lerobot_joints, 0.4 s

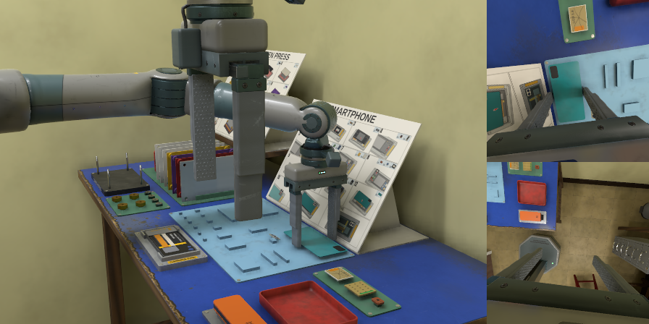R joints -11 123 35 127 -52 85 -131, 389 -350 1118, 0 0 -100, 0 -100 0, 128. L joints 89 19 -98 63 93 -82 -42, 751 139 820, 0 0 -100, -100 -8 0, 79. Torso joints 628. Base. Camera 219 -871 1285, 33 91 -25, 94 -35 -2
{"right_j1.pos": -10.9, "right_j2.pos": 123.4, "right_j3.pos": 34.6, "right_j4.pos": 127.0, "right_j5.pos": -51.7, "right_j6.pos": 85.4, "right_j7.pos": -131.0, "right_grip.pos": 100, "left_j1.pos": 88.5, "left_j2.pos": 18.9, "left_j3.pos": -98.0, "left_j4.pos": 62.9, "left_j5.pos": 92.7, "left_j6.pos": -81.8, "left_j7.pos": -41.8, "left_grip.pos": 61, "t1.pos": 627.6, "forward.pos": 0.0, "left.pos": 0.0, "turn_left.pos": 0.0}

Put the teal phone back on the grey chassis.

{"right_j1.pos": -10.9, "right_j2.pos": 123.4, "right_j3.pos": 34.6, "right_j4.pos": 127.0, "right_j5.pos": -51.7, "right_j6.pos": 85.4, "right_j7.pos": -131.0, "right_grip.pos": 100, "left_j1.pos": 88.5, "left_j2.pos": 19.0, "left_j3.pos": -97.9, "left_j4.pos": 63.1, "left_j5.pos": 92.6, "left_j6.pos": -81.5, "left_j7.pos": -41.7, "left_grip.pos": 57, "t1.pos": 627.6, "forward.pos": 0.0, "left.pos": 0.0, "turn_left.pos": 0.0}
